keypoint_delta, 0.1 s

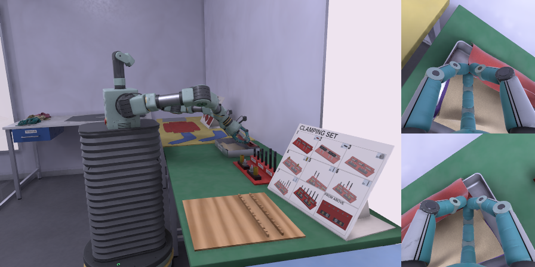R 260 404 1683, 69 73 0, -57 55 -61, 0, tips 0 -12 145, 6 3 142, -5 3 142. L 220 402 1908, 64 73 24, 75 -55 -36, 1, tips 0 10 144, 7 -2 144, -7 -4 144. Base. Camera 486, -1 20 98, 100 3 0

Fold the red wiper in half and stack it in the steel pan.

R496503499487514494491507500t500510495i490495494m509494494 L496504499487511500492505497t500491495i487506493m513507492 B500500500
